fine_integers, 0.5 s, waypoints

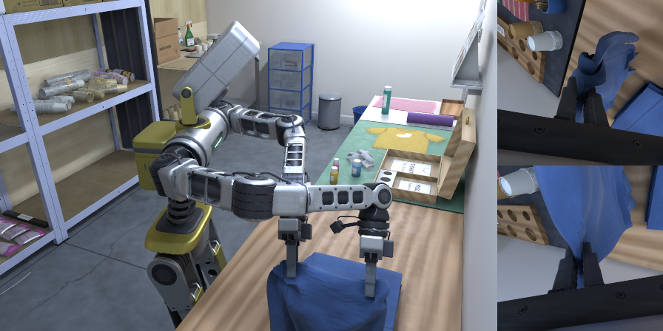R 546 -354 235, 0 -53 -85, 14 84 -53, 9. L 371 -322 235, 7 -62 -78, 12 78 -61, 10. Base. Camera 445 -1101 893, -19 88 -44, 98 20 -3
54626,-35368,23459,2036,29730,-8557,901,37138,-32230,23459,1403,28595,-9933,1021,0,0,0

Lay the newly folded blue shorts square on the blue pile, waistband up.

55905,-29962,17383,1865,29514,-8638,606,38440,-26976,17242,1259,28542,-10073,839,2,1,2
